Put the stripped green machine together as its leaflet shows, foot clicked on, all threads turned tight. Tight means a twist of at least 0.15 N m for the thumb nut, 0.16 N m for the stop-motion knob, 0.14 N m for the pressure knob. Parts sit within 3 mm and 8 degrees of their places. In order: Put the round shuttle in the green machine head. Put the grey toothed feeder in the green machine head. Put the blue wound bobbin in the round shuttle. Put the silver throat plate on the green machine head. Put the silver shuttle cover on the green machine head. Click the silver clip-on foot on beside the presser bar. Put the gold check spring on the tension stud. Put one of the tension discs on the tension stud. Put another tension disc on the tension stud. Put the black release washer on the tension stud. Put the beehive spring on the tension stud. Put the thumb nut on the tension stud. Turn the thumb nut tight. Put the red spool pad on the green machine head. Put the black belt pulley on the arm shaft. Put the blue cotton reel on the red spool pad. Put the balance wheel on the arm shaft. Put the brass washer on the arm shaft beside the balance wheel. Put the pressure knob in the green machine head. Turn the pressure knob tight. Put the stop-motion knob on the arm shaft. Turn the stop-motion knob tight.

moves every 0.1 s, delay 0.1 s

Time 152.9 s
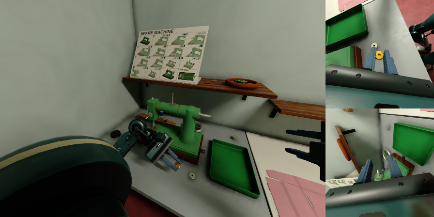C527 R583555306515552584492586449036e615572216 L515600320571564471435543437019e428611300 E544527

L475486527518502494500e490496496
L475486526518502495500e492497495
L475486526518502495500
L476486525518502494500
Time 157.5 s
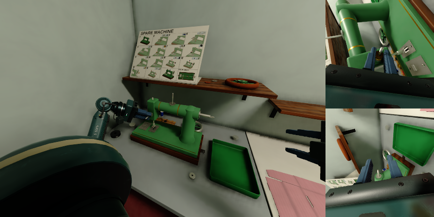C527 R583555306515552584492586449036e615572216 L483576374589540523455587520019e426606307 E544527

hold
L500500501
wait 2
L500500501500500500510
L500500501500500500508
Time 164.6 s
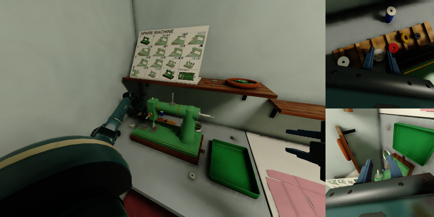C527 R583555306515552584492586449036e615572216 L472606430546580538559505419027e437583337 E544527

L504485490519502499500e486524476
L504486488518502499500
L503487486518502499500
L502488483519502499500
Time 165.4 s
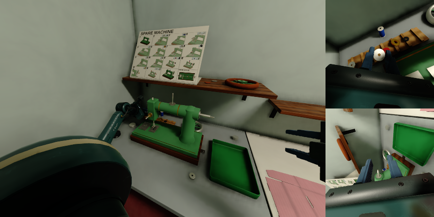C527 R583555306515552584492586449036e615572216 L474595417551549571554546430027e427602314 E544527

L497493468518505499500
L496493465518505499500
L495492462518505499500e496515453
L494491459518506499500e496511451
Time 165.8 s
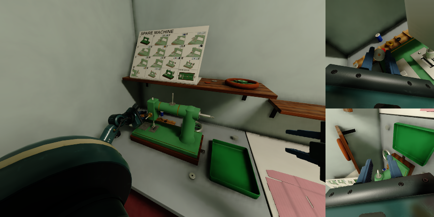C527 R583555306515552584492586449036e615572216 L473592406555531577551561439027e424611296 E544527

L494489457518507498500
L496487455518507498500
L497486454517508498500
L499485454517509498500
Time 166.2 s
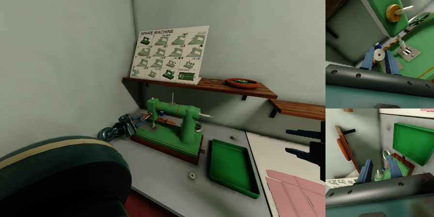C527 R583555306515552584492586449036e615572216 L471588388562509578548574453027e423614275 E544527

L502484458517509497500
L506483462517510497500
L509482468516511497500
L513483476515511496500
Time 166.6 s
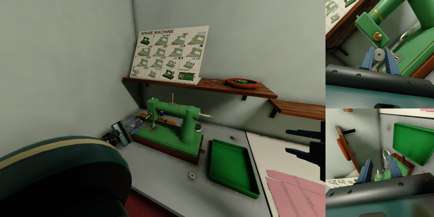C527 R583555306515552584492586449036e615572216 L471581368572487568545583469027e429616259 E544527

L515485486513509496500
L514491499508506497500
L511496508504504499500
L507498508
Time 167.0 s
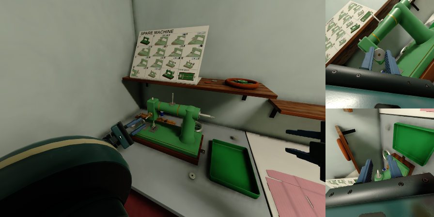C527 R583555306515552584492586449036e615572216 L476575361578473556546586478027e436619261 E544527

hold
L500500500
hold
hold
hold
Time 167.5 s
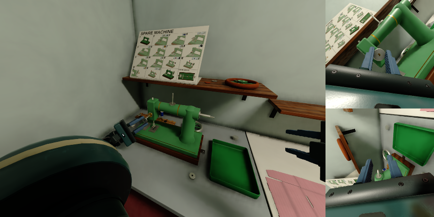C527 R583555306515552584492586449036e615572216 L478575363579471554546586479027e436620264 E544527

L500500501
L500501503
L501501505501501500500
L502500505
L502500505
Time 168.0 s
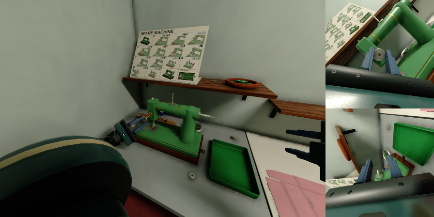C527 R583555306515552584492586449036e615572216 L478575365580471553546586479027e436620265 E544527

L502500505
L502500505
L502500505
L502500504
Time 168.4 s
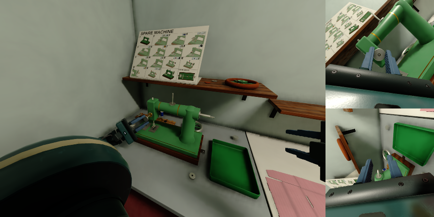C527 R583555306515552584492586449036e615572216 L479575367580471553546586479027e436620267 E544527

L502500505
L502500505
L502500505
L503500504
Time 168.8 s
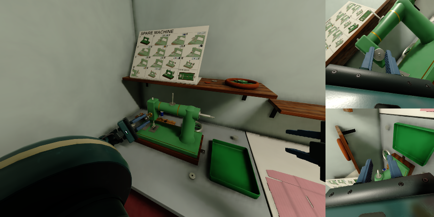C527 R583555306515552584492586449036e615572216 L480575369580471553546586479027e436620270 E544527

L503500505
L502500505
L502500505
L502500505
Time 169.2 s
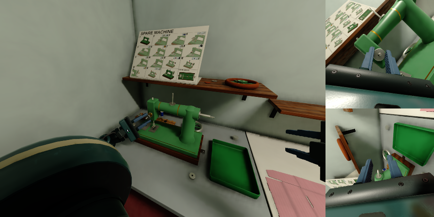C527 R583555306515552584492586449036e615572216 L481575371580471553546587479027e436620272 E544527

L502500505
L502500504
L502500504
L502500505
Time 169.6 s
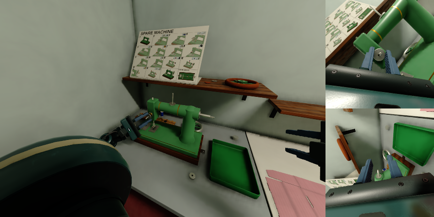C527 R583555306515552584492586449036e615572216 L482575373580471553546587479027e437620274 E544527

L503500505
L502500504
hold
hold
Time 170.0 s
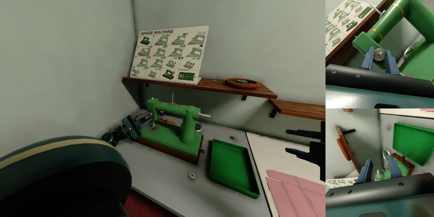C527 R583555306515552584492586449036e615572216 L483575374580471553546587479027e437620276 E544527

hold
L500500501500500499510
hold
L501500500500500500500
hold
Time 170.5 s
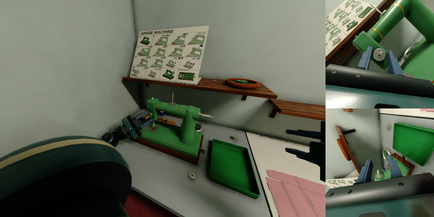C527 R583555306515552584492586449036e615572216 L483575375579470553546586479037e437620276 E544527

hold
hold
L490503490
L480506483499499500500
